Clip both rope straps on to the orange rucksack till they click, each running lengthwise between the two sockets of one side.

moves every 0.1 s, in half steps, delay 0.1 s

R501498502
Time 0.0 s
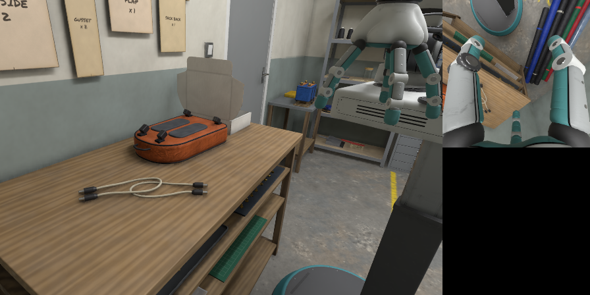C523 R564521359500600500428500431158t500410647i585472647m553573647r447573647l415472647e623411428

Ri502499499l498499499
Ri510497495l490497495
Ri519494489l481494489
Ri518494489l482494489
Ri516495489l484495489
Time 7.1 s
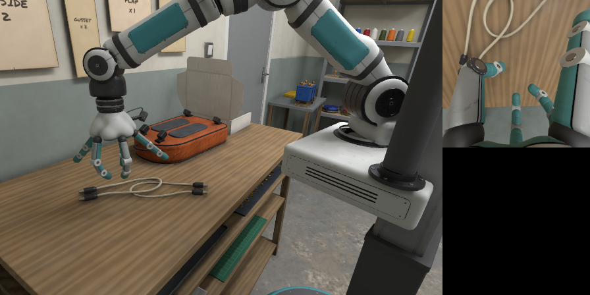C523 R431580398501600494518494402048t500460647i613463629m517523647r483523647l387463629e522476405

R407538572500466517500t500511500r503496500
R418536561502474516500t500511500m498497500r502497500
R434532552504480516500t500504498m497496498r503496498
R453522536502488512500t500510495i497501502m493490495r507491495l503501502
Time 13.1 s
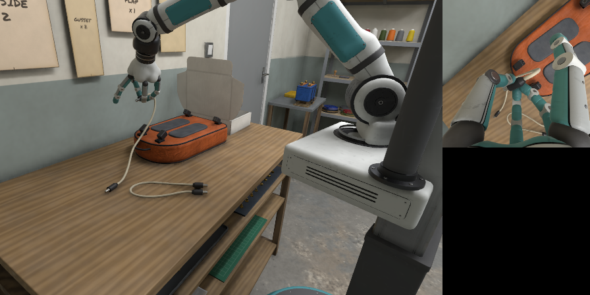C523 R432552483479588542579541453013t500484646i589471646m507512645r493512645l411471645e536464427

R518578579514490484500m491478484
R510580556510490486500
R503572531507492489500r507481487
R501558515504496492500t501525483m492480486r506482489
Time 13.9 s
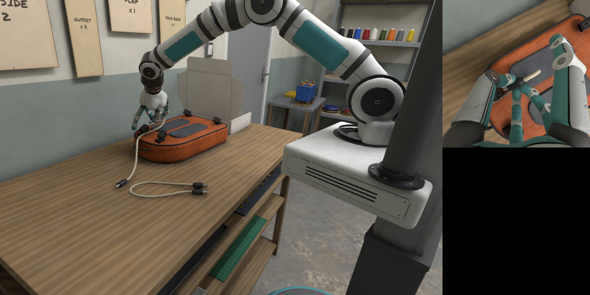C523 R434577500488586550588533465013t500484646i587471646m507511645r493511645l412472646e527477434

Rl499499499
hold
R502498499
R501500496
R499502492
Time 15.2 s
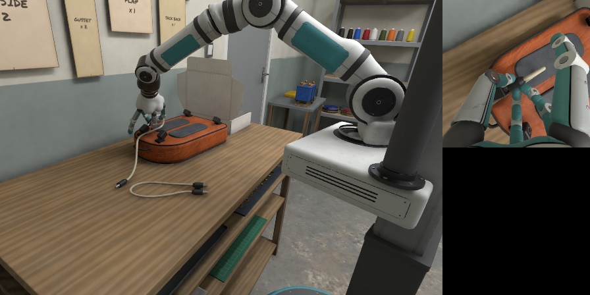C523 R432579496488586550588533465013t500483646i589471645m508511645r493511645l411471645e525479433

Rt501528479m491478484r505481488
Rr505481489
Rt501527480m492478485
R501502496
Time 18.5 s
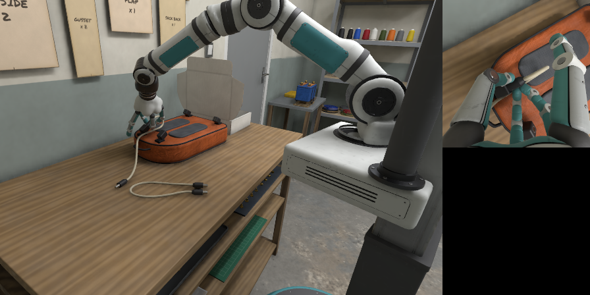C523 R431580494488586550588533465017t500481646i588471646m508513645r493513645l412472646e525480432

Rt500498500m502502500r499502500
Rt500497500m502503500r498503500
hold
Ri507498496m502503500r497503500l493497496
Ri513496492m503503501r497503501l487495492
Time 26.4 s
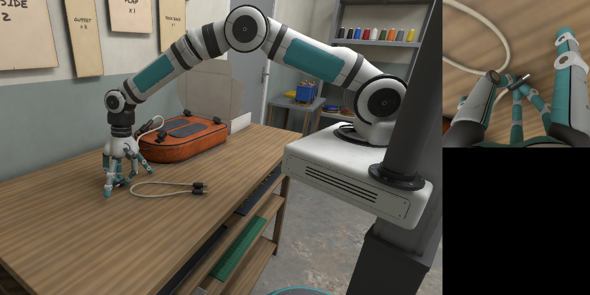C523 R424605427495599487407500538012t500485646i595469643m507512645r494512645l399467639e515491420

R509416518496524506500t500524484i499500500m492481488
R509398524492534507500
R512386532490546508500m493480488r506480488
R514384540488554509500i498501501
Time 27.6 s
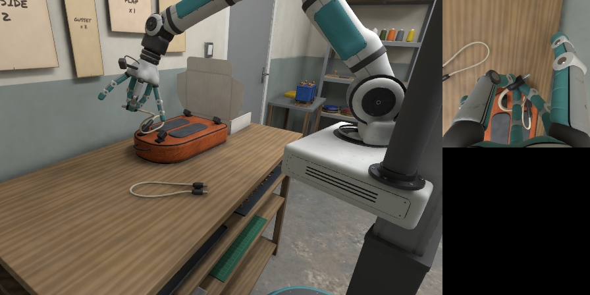C523 R431550455462591484492514599012t500484646i590471645m507511646r494512645l400467640e545458428

R522462573476558504500
R523468575476558504500
R523474577476558504500t500522485m497482490r502481490
R523482577474558505500
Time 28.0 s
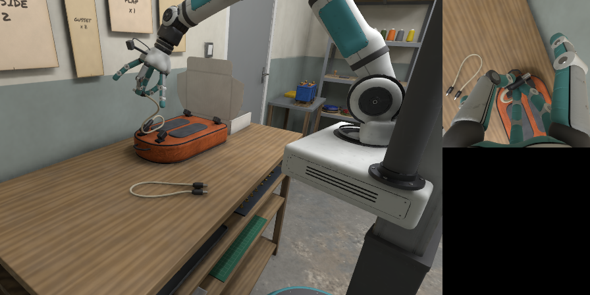C523 R434542471452587487534531589012t500484646i589471645m507511645r494511645l400467640e550455432

R522492579474558505500
R521498582472558504500
R521506582472558504500
R523512581472556504500t500524484m498482490
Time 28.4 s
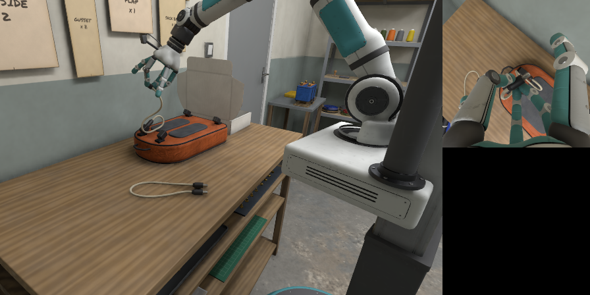C523 R438541488445583492565549558012t500484646i589471645m507511645r493511645l400467640e552457438

R523518581470556505500
R521522582468556505500r501481490
R522528584468556505500
R523534587468556505500
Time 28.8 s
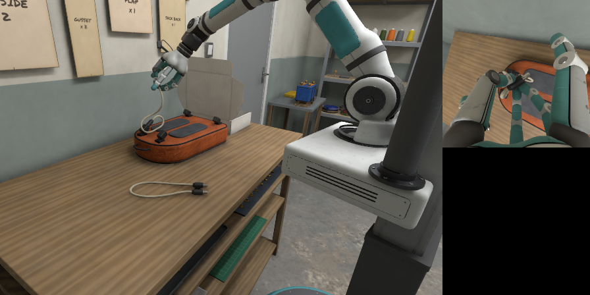C523 R442545506441580496579559514012t500484646i589471645m507511645r493511645l400467640e551461446

R524538589469554507500
R526546589469554507500
R527556588468554505500
R529564585468552505500m499482491r500480490
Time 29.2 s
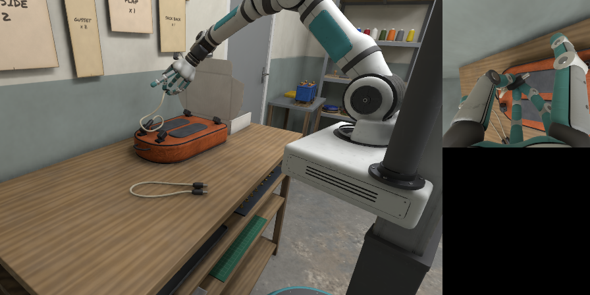C523 R446555526437578502573560467012t500484646i589471645m507511645r493511645l400467640e550469456

R529572575472544504500
R529572562475536502500
R523562545482528502500
R520550531488520502500
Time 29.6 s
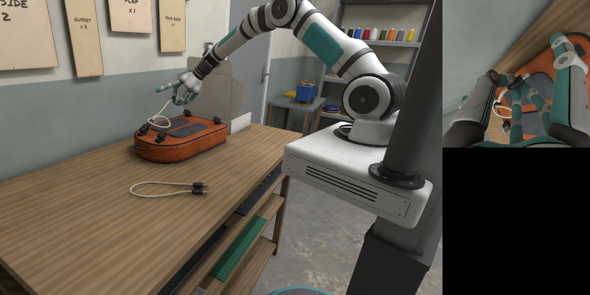C523 R451571541437577505557551435012t500484646i589471645m507511646r493511645l400467640e549480466

R512530517494510500500m500482491r499481490
R510514509
R505504502
hold
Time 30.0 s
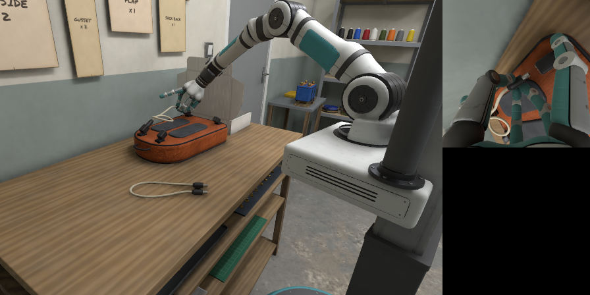C523 R454577545437577506552548429012t500484646i589471645m507511646r493511645l400467640e549483468

hold
Rm501483492r498481491
hold
hold
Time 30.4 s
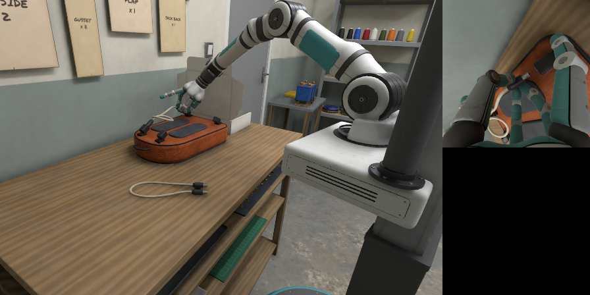C523 R453577545437577506552548429012t500484646i589471645m507511646r493511645l400467640e548483468

R507498502
R511500507501500502500
R512502510
R513504512499500503500m502483492r497481491
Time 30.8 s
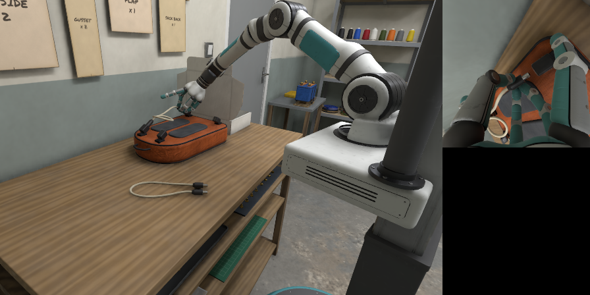C523 R455577546437577506552549430012t500484646i589471645m507511646r493511645l400467640e549484469

R512504510
R510506509
R506504506
R506502504
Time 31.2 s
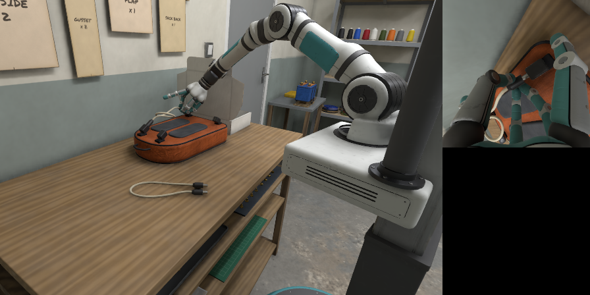C523 R456579548436576506552549429013t500484646i589471645m507511646r492511645l400467640e550485470

Rm503482492r497481491
hold
hold
hold
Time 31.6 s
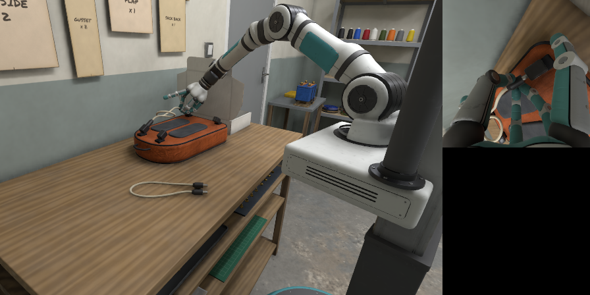C523 R456579548436576506552549429013t500484646i589471645m507511646r492511645l400467640e550485470

Rt500525483m504482492
hold
R505502502
R508504505
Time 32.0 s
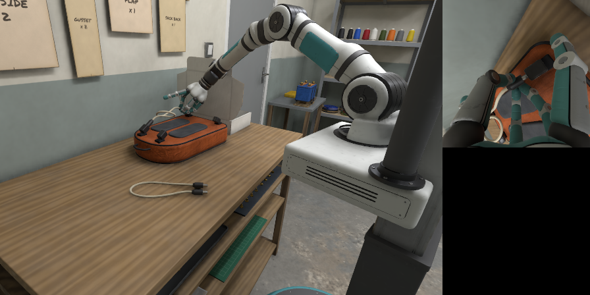C523 R456579548436576506552549429013t500484646i589471645m507511646r492511645l400467640e550485470

R510506509
R510508511m505482493r496481491
R511510513
R512512515
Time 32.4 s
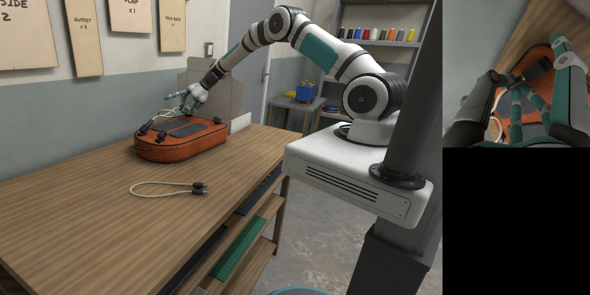C523 R457579550436576506552549430013t500484646i589471645m507511645r491511646l400467640e550487471

R512514515
R514514514t500523485m491485488r512485488
hold
R510512511
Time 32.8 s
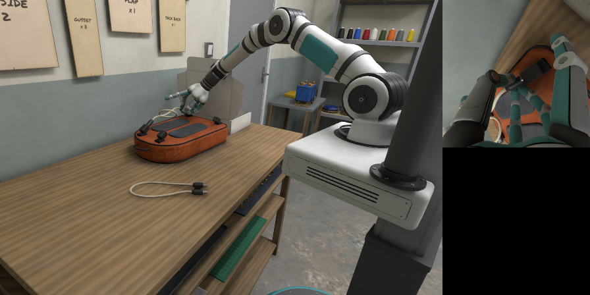C523 R458580551435576505552549430012t500484646i589471645m503511644r491511646l400467640e550488472

hold
Rm494484489r513483487
Rt500524484m494483489
hold
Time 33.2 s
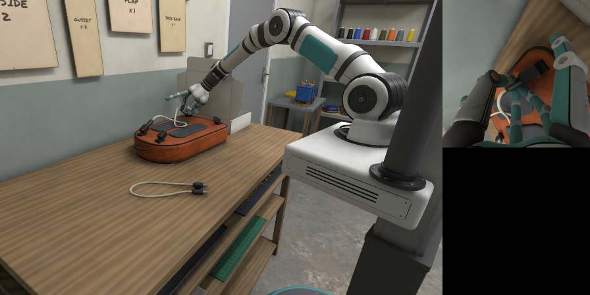C523 R458580551435576505552549430012t500484646i589471645m503512644r491511646l400467640e550488472

hold
R506504504
R505502502
R504500499m494483489r512482487
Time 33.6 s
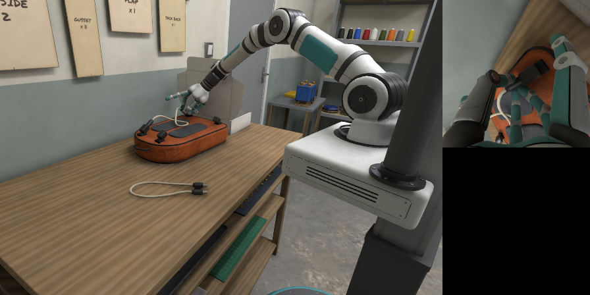C523 R458580551436576505552549430012t500484646i589471645m503512644r491512646l400467640e550488472

R501496496
R501496496
R501496496
Rr510482488
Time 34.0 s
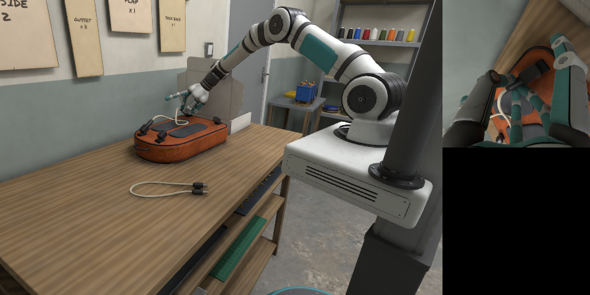C523 R458580551436577506551549429012t500484646i589471645m504511645r492511646l400467640e550487471

hold
hold
Rt500523485m493483489r509482488
hold
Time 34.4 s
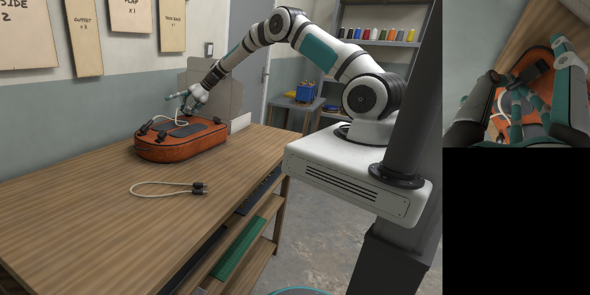C523 R458580551436577506551549429012t500484646i589471645m505511645r492511646l400467640e550486471

hold
R501498497m493484489r508482488
R502498499t500518489m495487492r506486491
Rt500506497m498496498r502495498
Rt500499500m501500500r500501500
hold
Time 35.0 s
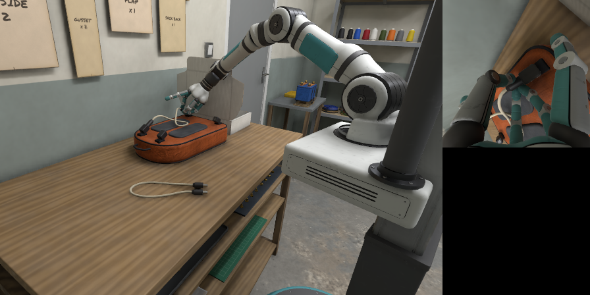C523 R458580550436577506552549429015t500482647i589471645m505513645r491513646l400467640e550487471

Rt500500499m501500499r500500499
R502500499t500500499m501500499r499500499
Rt500498500m502502500r498502500
Rt500494500i508497496m505506501r495505500l496499497
Rt500494500i515495491m508507501r495506500l493498495
Rt500497500i516495490m506504501r497504500
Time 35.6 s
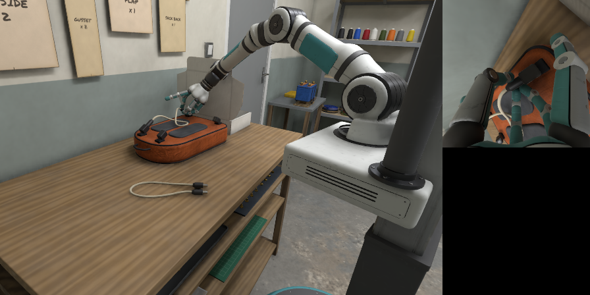C523 R458580551436577506552549429024t500478647i593470643m508516645r489516646l398467639e550487471

Ri514496490m505502501r499502501l494498495
R506492498t500501500i511497492
R511486496m503500501
R518478496i504499496m501500501l496499497
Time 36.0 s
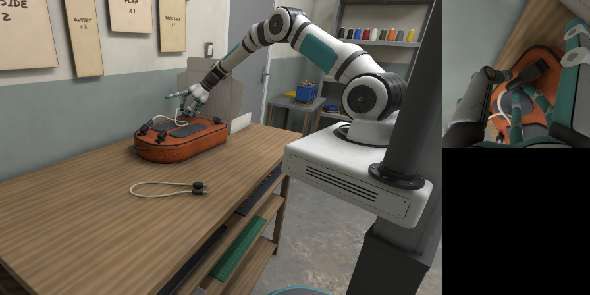C523 R458580550436577506551548429031t500477647i610464632m514519646r486519647l393465635e551485471

R519472495
R517474494m499500500l496499496
R513478495i504499496l496499496
R509488497i504498496l497499497
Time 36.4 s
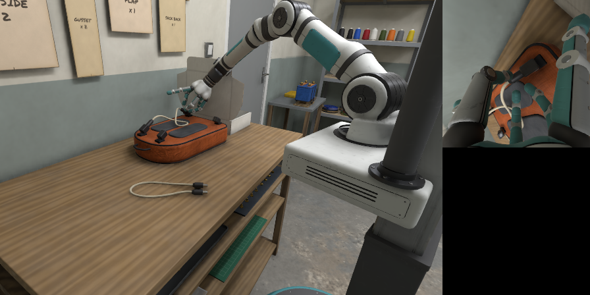C523 R462575549436576506551549429031t500477647i609465633m514519647r487519647l390464632e553481469

hold
hold
Ri504499497
R501498497
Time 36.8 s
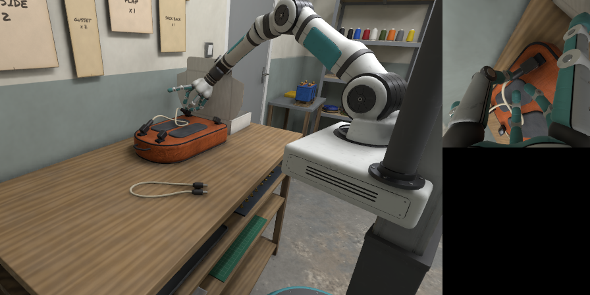C523 R462574549436577506552548429031t500477647i611464631m514519647r487519647l387464629e553481469

R501494485502496499500i502500498
R502490470503490497500
R506488445505484492500
R507486425509476488500
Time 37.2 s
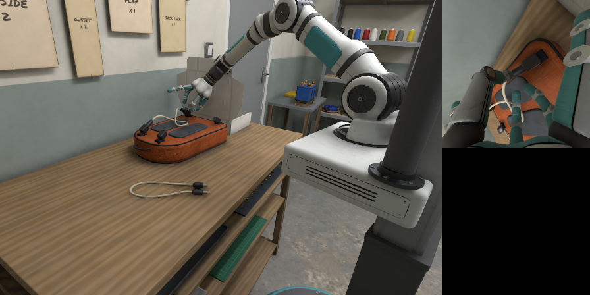C523 R462573545437578504556549433031t500477647i613464629m514519647r487519647l387464629e553476466

R509488401512464485500
R514492385515456482500
R518496379516450479500
R520500380518444479500
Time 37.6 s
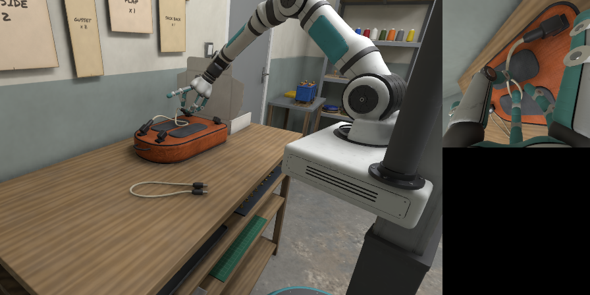C523 R465571523446584496577547456031t500477647i613464629m514519647r487519647l387464629e554465455

R523504386519442481500
R522504390519440481500
R521506394517440483500
R521506399517440483500
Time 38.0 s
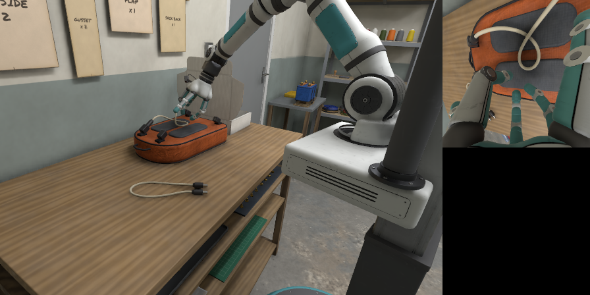C523 R470573498462592490593538500031t500477647i613464629m514519647r487519647l387464629e555458444

R522506403515438484500
R521506405515438484500
R519508406514438486500
R519510406514438486500
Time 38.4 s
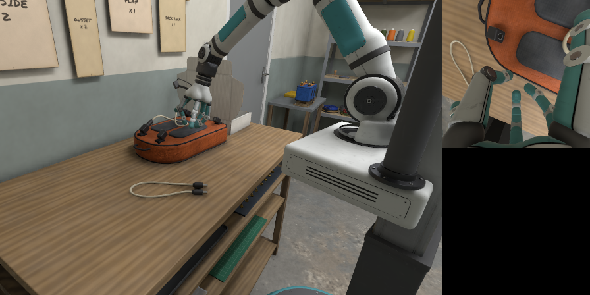C523 R474575477479597488586524546031t500477647i613464629m514519647r487519647l387464629e555454435

R519512406512438487500
R519512406510438488500
R519514406510438486500
R519520404510438486500
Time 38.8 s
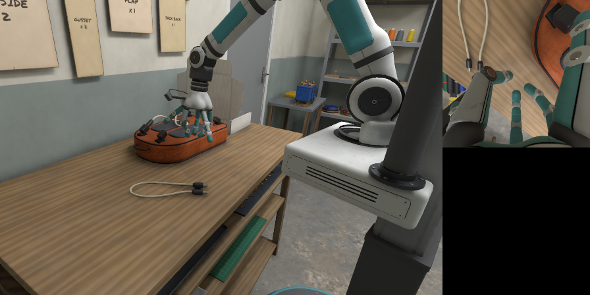C523 R479578457493599491557511581031t500477647i613464629m514519647r487519647l387464629e554451426

R517530405507440485500
R512538409505442485500
R509540420503450486500
R506538434502460489500
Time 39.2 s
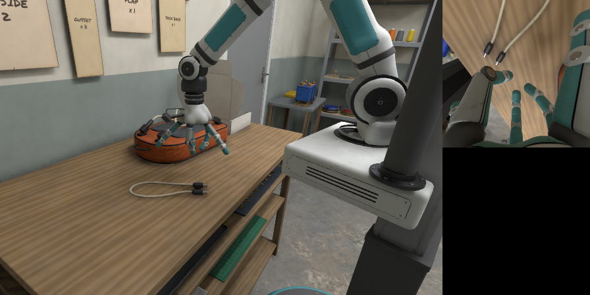C523 R482585437507600497517502599031t500477647i613464629m514519647r487519647l387464629e548453418

R505532454501472491500
R502522471500482494500
R502510487
R503502497500498500500
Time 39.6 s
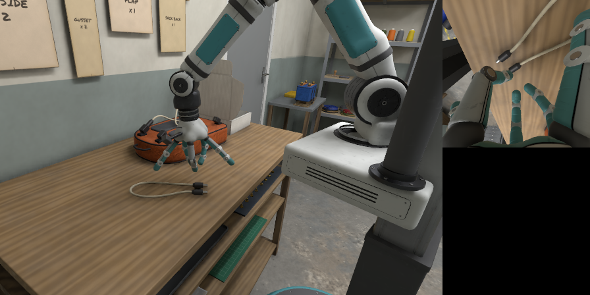C523 R482591428514599500498500600031t500477647i613464629m514519647r487519647l387464629e543456416

hold
hold
R504510501
R506526500
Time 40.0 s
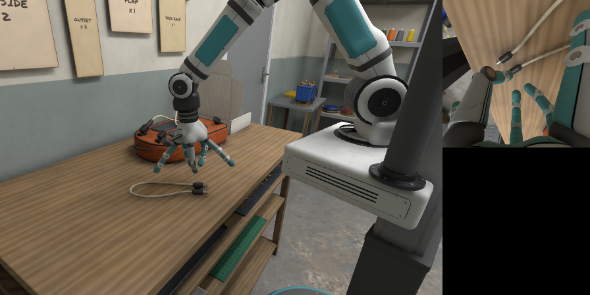C523 R482592428513599501497500600031t500477647i613464629m514519647r487519647l387464629e543456416

R510544498
R511556500
R511554500
R509544501
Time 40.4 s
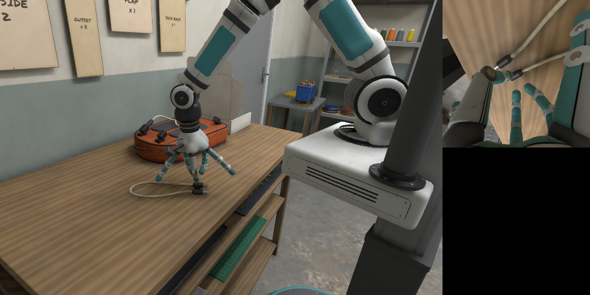C523 R484602428514599500497500600031t500477647i613464629m514519647r487519647l387464629e537461417

R508528499
R506514500
hold
hold
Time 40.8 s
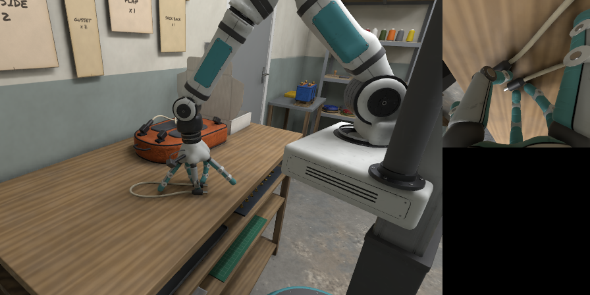C523 R485608428513599501497500600030t500477647i613464629m514519646r487519647l387464629e535463417

Rt500502500m499499500r501498500
Rt500505500m497496500r503495500
Rt500508500m495494500
Rt500505500m495492500r503495500
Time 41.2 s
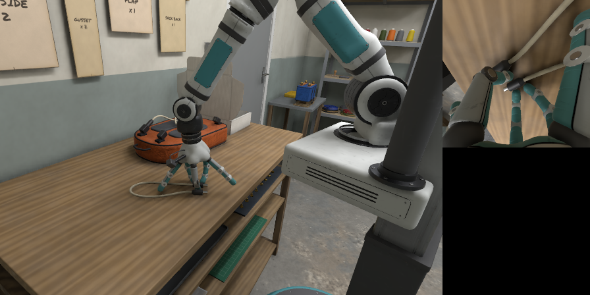C523 R485608428513599501497500600025t500480647i613464629m512517646r488516647l387464629e535463417

Rt500505500m497496500r503495500
Rt500501499m500500499r501499499
Rt500512493i497501503m495493494r506492494l503501502
Rt500521486i494502505m490486489r510486488l506502505
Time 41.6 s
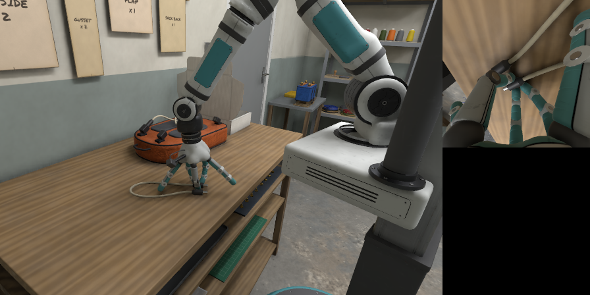C523 R485608428513599501497500600018t500483647i613464629m510514647r490514647l387464629e535463417

R502500499t500525483m488482486r512482486l506502505
Rt500526482i494502505m488480486r512481486l506502505
Rt500526481i494502505r511481486l506502505
Ri494502505m490480486r510480486l506502504
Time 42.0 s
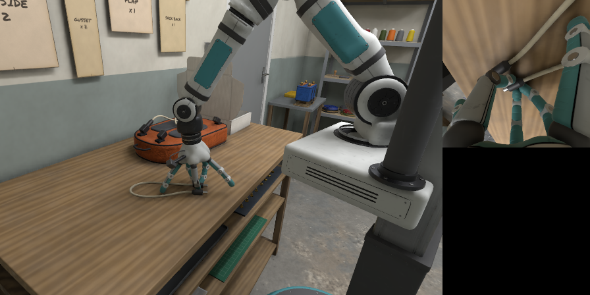C523 R485608428513599500497500600013t500485645i607466634m507513645r493512645l394466635e535463417

Ri494502505l506502504
Ri494502504l507502504
Ri494502504l507502504
R504496501i494502504m491479485l506502504
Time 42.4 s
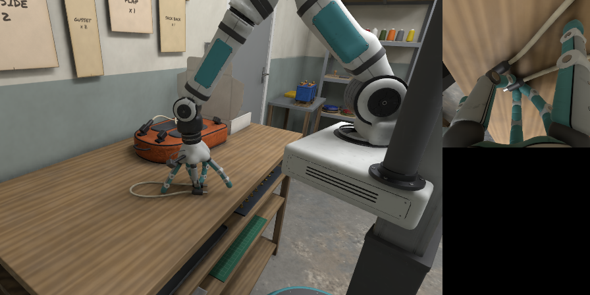C523 R485608428513599500497500600013t500485645i604467637m507513645r493512645l402468640e535463417

R505488502i493502504r509480486l505501503
R505474509500498500500t500526481i493502504m491479486l505501503
R509458518497496503500i493502504l505501503
R513444536496494506500i493502504
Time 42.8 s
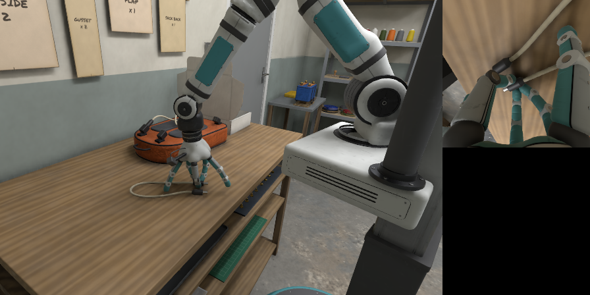C523 R485604429513599500496500600013t500485645i597469641m507512645r493512645l408470644e539459418

R516434556494492506500
R515430577491486510500i495501502m492478486r508480487
R515434595488480515500
R515444607487474517500
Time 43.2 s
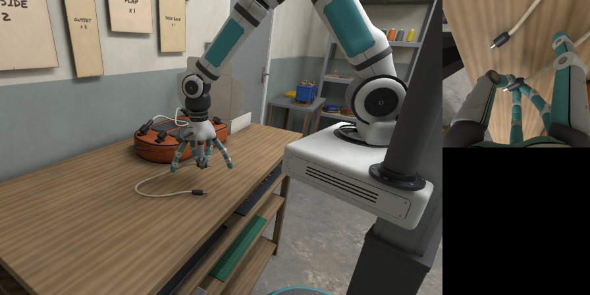C523 R487591443506600495488506599013t500485645i590471645m507512645r493512645l411471645e551453424

R512456615487470517500
R507466619490466520500
R505472619492464524500m493478485r507479486
R505474619494462525500
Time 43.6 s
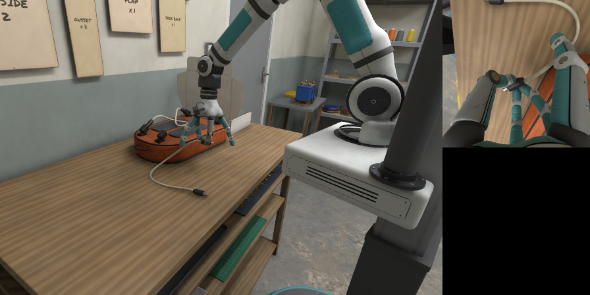C523 R489582467494599486464511593013t500485645i589471645m507512645r493512645l411471645e556453435

R504478622499460528500
R504478622504460528500
R506478623506462530500
R507482619510468528500
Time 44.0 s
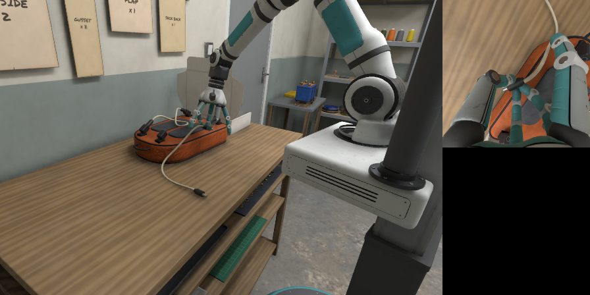C523 R488577494479596481438502578013t500485646i589471645m507512645r492512645l411471645e558458447

R510488609511474526500m494477485r506479487
R509492590509480520500
R510498569509486514500
R509502543507492508500
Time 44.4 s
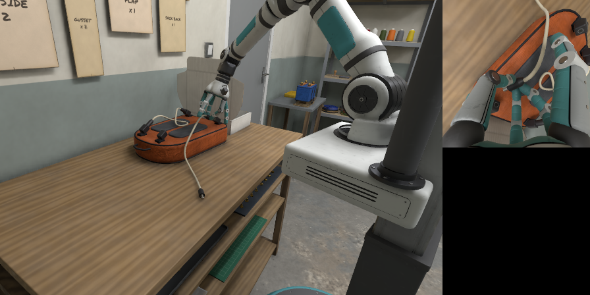C523 R489575516466592481426486566013t500485646i589471645m507512645r492512645l411471645e560463457

R507504521
R505502509
Rm495477486r505479488
hold
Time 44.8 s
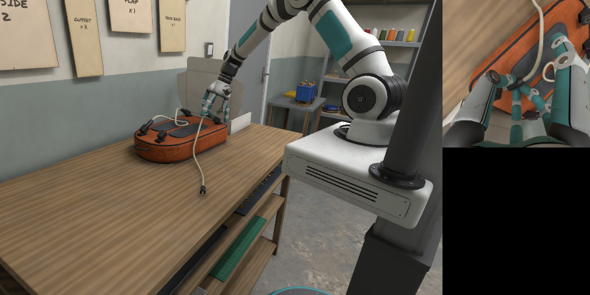C523 R490576521464592483425483564013t500485646i589471645m507512645r492512645l411471645e560465459

hold
hold
R502498499501500502500
Rt500527480r504479488
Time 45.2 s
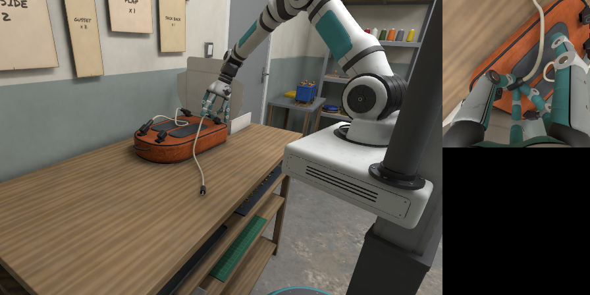C523 R490576520464592483425482564013t500485646i589471645m508512645r493512645l411471645e560465459

R502498499
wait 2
R503502503498500501500m496477486r503479488
R506504506
R510506509
